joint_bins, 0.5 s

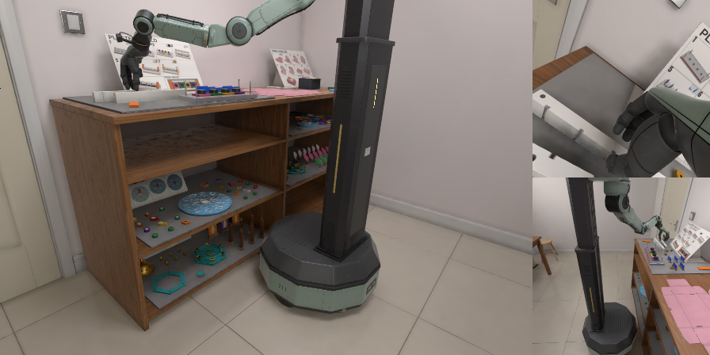R joints -53 51 48 -30 -78 55, 615 563 947, 0 0 -100, 100 -3 0, 32, tips 20 31 149, 30 81 150, 8 82 150, -13 49 80. Torso joints 665. Base. Camera -679 1173 1045, 62 -70 -35, -74 -67 2

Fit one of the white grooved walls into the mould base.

128 127 119 127 136 133 70 128 128 128 128 128 128 128 128 128 128 128 128 128 128 128 128
